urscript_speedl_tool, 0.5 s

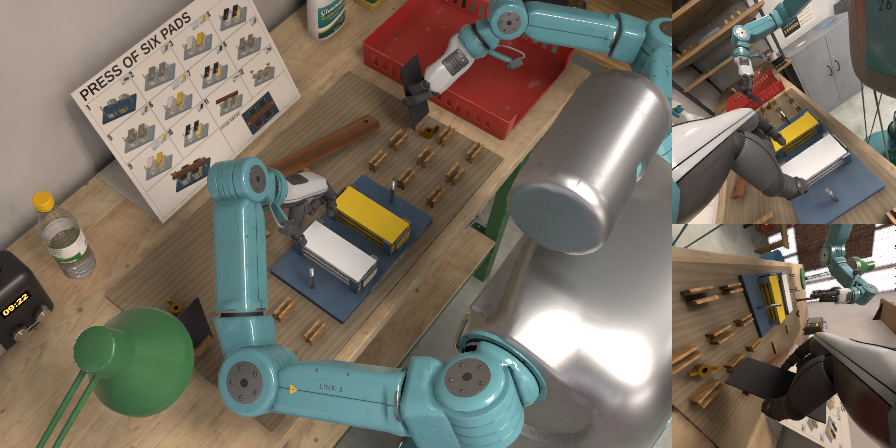R 153 1066 1021, -48 80 36, -61 -1 -79, 33, tips 15 13 124, 15 80 126, 6 44 67. L -37 1048 697, 15 98 -11, -62 0 -78, 39, tips 15 -10 125, 15 -84 126, 6 -43 74. Base. Camera 2107, 0 83 55, 100 0 0

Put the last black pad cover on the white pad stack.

speedl(in_tool([-0.011, 0.090, -0.038, 0.02, 0.68, 0.01]), a=5) # right
rq_move(206) # right
set_thumb([0.000, 0.000, 0.000]) # right
set_index([0.000, 0.000, 0.000]) # right
set_middle([0.000, 0.000, 0.000]) # right
speedl(in_tool([-0.024, 0.066, -0.010, 0.00, -0.69, 0.00]), a=5) # left
rq_move(152) # left
set_thumb([0.000, 0.000, 0.000]) # left
set_index([0.000, 0.000, 0.000]) # left
set_middle([0.000, 0.000, 0.000]) # left
set_base([0.000, 0.000, 0.000])
